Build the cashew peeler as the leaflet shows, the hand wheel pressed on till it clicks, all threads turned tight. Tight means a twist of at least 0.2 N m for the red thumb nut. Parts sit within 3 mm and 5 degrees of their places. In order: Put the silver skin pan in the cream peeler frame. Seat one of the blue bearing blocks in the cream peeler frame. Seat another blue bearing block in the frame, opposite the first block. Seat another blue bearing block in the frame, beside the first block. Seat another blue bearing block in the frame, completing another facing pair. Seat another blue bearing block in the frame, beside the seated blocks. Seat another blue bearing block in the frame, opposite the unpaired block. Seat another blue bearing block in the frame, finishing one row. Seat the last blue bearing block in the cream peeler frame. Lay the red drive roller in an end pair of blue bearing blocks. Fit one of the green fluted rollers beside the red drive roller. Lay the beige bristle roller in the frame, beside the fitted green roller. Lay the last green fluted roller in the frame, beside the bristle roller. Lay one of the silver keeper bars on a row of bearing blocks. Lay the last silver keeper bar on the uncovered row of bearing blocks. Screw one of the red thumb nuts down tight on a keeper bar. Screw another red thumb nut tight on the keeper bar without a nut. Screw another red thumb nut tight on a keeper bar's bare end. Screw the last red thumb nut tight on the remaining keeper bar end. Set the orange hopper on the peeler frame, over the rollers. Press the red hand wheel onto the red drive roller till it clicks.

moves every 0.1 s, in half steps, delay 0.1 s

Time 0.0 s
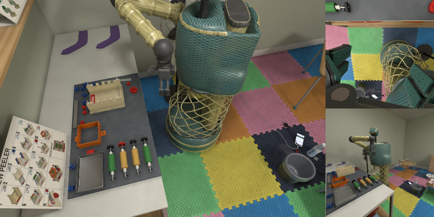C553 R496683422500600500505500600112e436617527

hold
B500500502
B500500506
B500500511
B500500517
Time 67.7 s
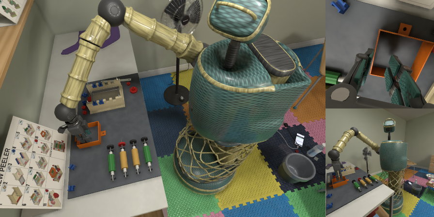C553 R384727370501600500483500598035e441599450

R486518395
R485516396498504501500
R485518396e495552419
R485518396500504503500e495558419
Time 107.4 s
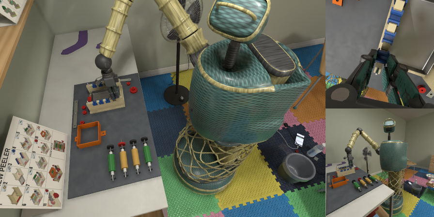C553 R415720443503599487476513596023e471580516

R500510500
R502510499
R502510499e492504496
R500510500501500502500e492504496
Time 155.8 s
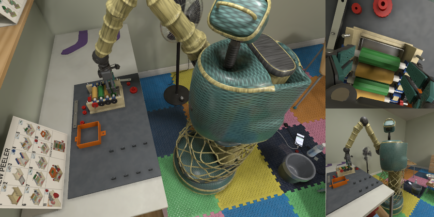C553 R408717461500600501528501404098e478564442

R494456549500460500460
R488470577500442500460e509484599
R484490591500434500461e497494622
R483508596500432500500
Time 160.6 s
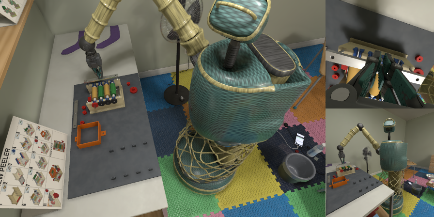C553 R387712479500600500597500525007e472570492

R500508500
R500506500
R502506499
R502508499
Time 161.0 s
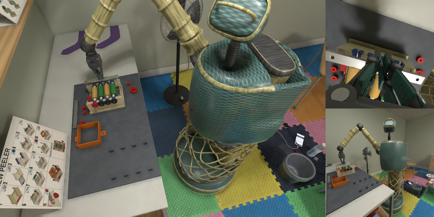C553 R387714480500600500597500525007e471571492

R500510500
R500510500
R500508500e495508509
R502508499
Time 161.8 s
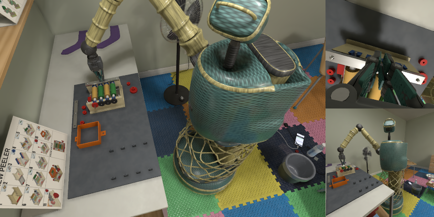C553 R387719480500600500597500525007e468573492

R500508500
hold
R502502499
hold
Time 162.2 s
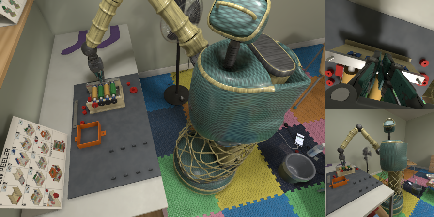C553 R387720480500600500597500525007e467574492

hold
hold
R500500500499500498515
hold
hold
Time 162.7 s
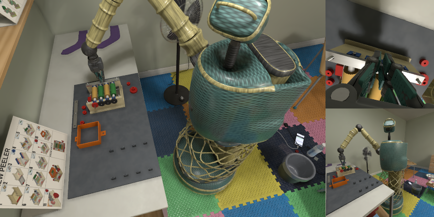C553 R387720480501600499597499525021e467574493

hold
R500494497
R502474499
R495456494500496500500
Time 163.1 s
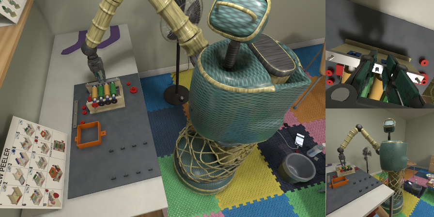C553 R387719480501600499597499525022e467574493

R475462469501482502500
R452480441501468502500
R438500424500452500500e458532493
R435512421500442500500e448546499
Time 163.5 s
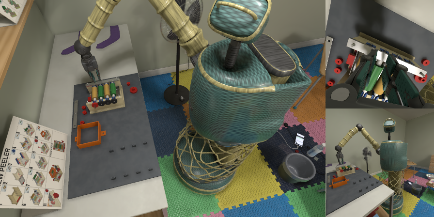C553 R380713471500600500591500542022e467573490

R435516421500440500500
R436516418498438501500
R434516417498438501500
R434516420498438501500
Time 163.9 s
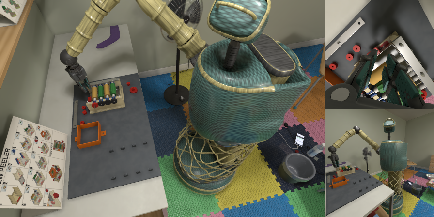C553 R365716453501600500562499578022e455584488

R432516421498438501500
R435520421500438503500e447564479
R439530423498438504500
R445544434497442503500
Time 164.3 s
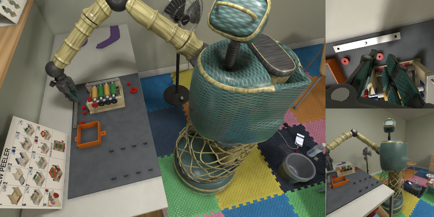C553 R351720435501600501519499598022e443597483

R459558451498448501500
R473564468498454501500
R487554485498466501500
R496540495500480503500
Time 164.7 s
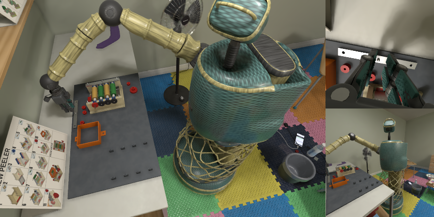C553 R343734426501600500479500598022e432615477

R500520497
R502506499498498501500
hold
hold
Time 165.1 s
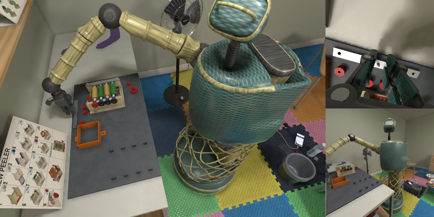C553 R343737425500600500476500597022e431616477

R500510500
R500522500
R500526500
R500522500
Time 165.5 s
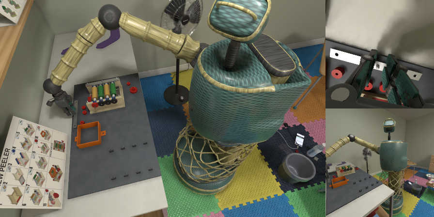C553 R343740425500600500476500597022e431617477

R502512499
Re498506504
hold
hold
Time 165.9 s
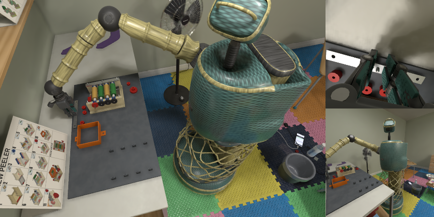C553 R343742425500600500476500597022e430619477

R500498500500498500478
hold
hold
hold
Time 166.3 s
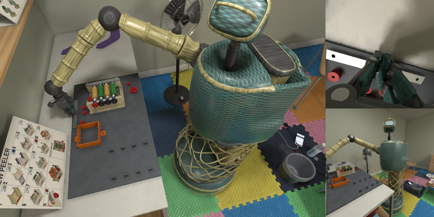C553 R343742425500600500475500597007e430619478

R500496500500502500500
R502478499500506500500
R502454499500512500500
R508428501500528500500
R515412503502544499500e533436496
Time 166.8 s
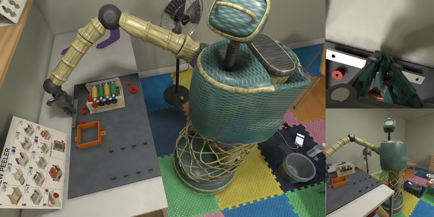C553 R343738425500600500480500598007e431616478

R529408507502554499500e542426497
R542414510502558499500e548420499
R561428517502558499500
R576444523502558499500
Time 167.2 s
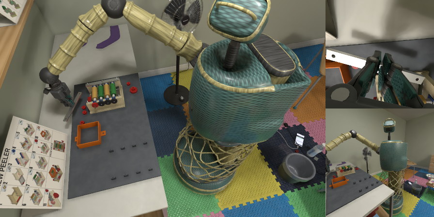C553 R349719427499600500518500598007e440600477

R587460524500560497500
R593472525500560497500
R594478526502558499500e569430493
R595478528502558499500
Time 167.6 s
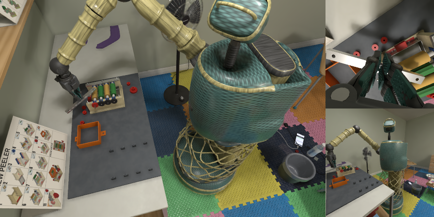C553 R369709433499600500564501577007e459578476

R595480528500558497500
R591486526500556497500
R579500523500550497500
R564514518500542497500e533474478
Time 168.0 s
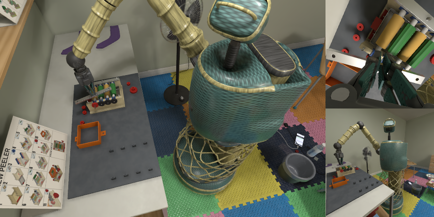C553 R387706439499600500588501547007e471568473

R540526511500528497500e509492482
R518530506502516499500e494504487
R506520501e491506492
Re496502498
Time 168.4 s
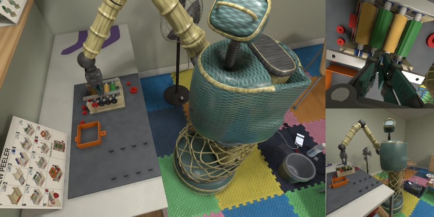C553 R396711442500600500597500525007e474565469

hold
hold
hold
R499504498498500501500
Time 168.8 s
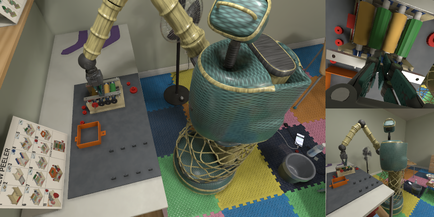C553 R397711442500600500597500525007e474565468

R499506498496498501500
R499508498
R500508500
R502506499
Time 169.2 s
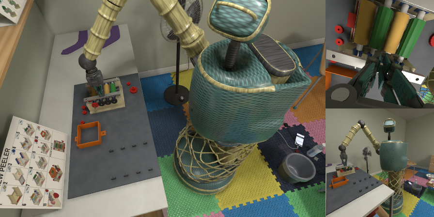C553 R396713442500600499597501526007e472566470

R502506499
R500508500
R500510500
R500510500
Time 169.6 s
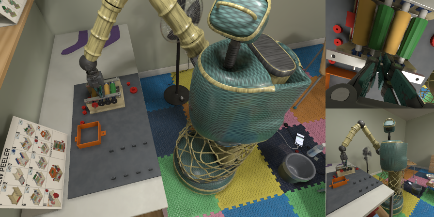C553 R396715442500600499597501526007e471567470

R500508500
R500508500
R500510500
R502512499
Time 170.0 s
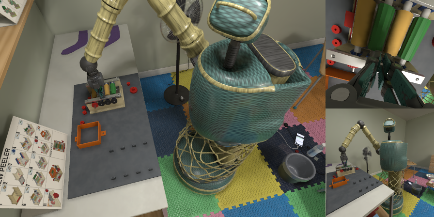C553 R396717442500600499597501526007e469568469

R502510499
R500508500
R500506500
hold
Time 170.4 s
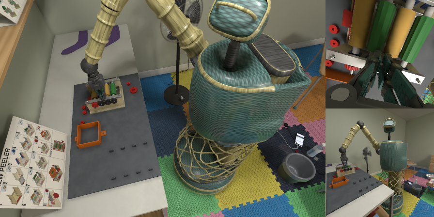C553 R396720442500600499597501526007e468569468

hold
R502500499500500500511
hold
hold
